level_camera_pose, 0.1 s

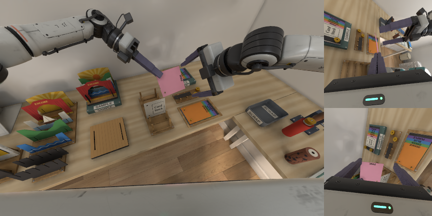R 115 318 376, -31 77 56, 37 64 -67, 122. L -13 300 387, 77 59 -23, 34 -69 -64, 1. Base. Head -2 54. Camera 504, 0 81 59, 100 0 0
R529579344469577556537564433122 L497575347577559477534431436001 B500500500 E500500

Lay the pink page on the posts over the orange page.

R528579345467574558537567435122 L506576348579556475533427440000
